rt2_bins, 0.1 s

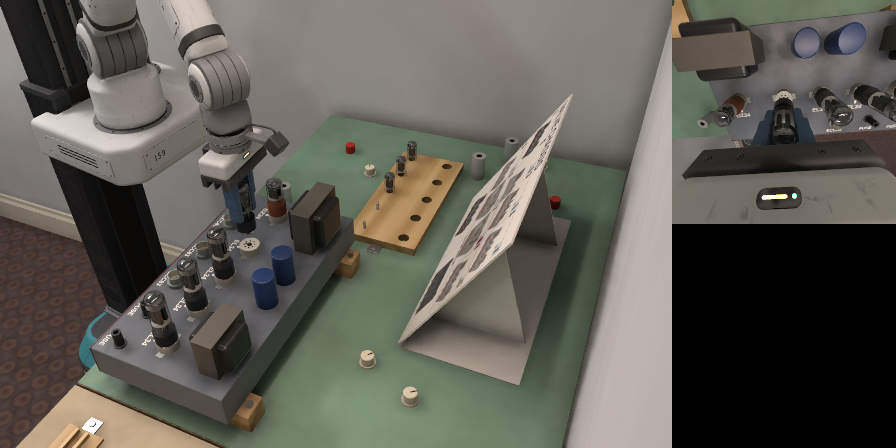R 521 -170 180, 0 0 -100, 15 -99 0, 27. Base. Camera 1132 -745 795, -47 63 -62, 83 56 -6

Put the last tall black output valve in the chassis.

0 128 128 121 128 128 128 255 128 128 128
